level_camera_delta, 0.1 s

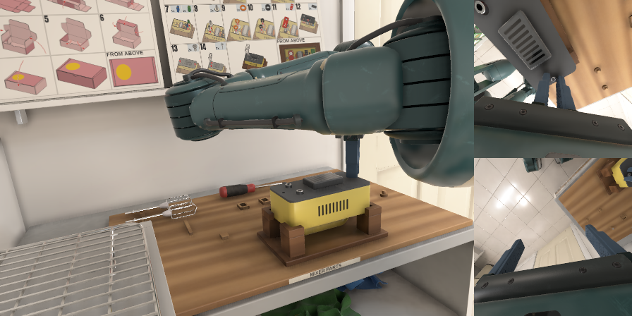R 485 -23 614, 0 100 0, -99 0 16, 110. L 210 197 604, 0 100 0, 44 0 90, 13. Base. Camera 1213, -2 25 97, 100 9 0

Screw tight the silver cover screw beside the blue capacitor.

R500500500 L501500501500445500487 B500500500
